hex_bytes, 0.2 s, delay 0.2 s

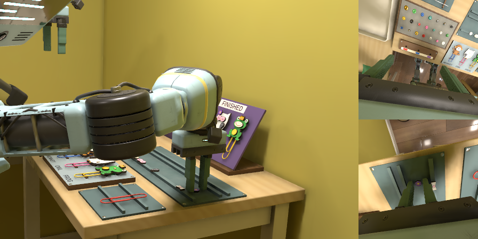R 55 336 938, 0 100 1, -86 0 -51, 22. L -363 82 1339, 0 100 0, 57 0 -82, 110. Base. Camera 346, 1 20 98, 100 -5 0

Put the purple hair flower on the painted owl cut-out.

800800800800800800E84800800800800800800000800800800
